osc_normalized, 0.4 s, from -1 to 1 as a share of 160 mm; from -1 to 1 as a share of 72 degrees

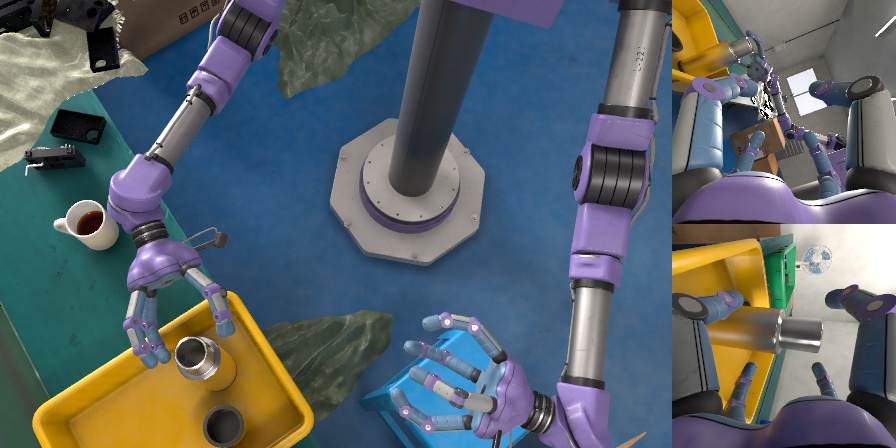R 797 -233 207, 71 67 -21, 59 -41 70, 149, tips 0 -84 179, 85 0 178, 0 85 179, -84 0 179. L 714 129 303, -4 -99 12, 43 9 90, 100, tips 0 59 179, 60 0 179, 0 -60 179, -59 0 179. Camera 879 55 1289, -32 -11 -94, -34 94 0

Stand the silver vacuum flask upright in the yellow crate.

[-0.272, -0.262, 0.161, 0.000, 0.000, 0.000, -0.52, 0.000, 0.000, 0.000, 0.000, 0.000, 0.000, 0.000, 0.000, 0.000, 0.000, 0.000, 0.000, 0.000, 0.000, 0.000, 0.000, 0.000, 0.000, -0.02, 0.000, 0.000, 0.000, 0.000, 0.000, 0.000, 0.000, 0.000, 0.000, 0.000, 0.000, 0.000]
